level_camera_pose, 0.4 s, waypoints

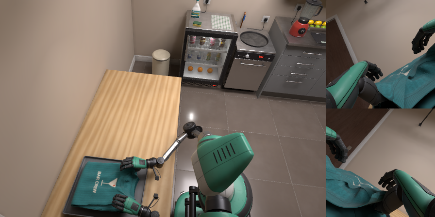R -173 1271 600, -83 53 -17, -53 -85 -4, 45, tips 15 16 124, 21 77 125, 4 76 125, -12 75 121, -27 78 109. L -185 1274 426, -78 54 32, 52 84 -14, 45, tips 15 -17 124, 21 -77 125, 4 -76 125, -12 -75 121, -28 -78 109. Base. Camera 1364, 4 75 66, 100 -5 0
R457818400417553483447415496045t500500500i500500500m500500500r500500500l500500500 L454818357422554532552584486045t500500500i500500500m500500500r500500500l500500500 B500500500

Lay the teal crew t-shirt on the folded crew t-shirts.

R457818400417553483447415496043t500501500r500501500l500501500 L454819356422554532552584486043t500498500r500499500l500499500
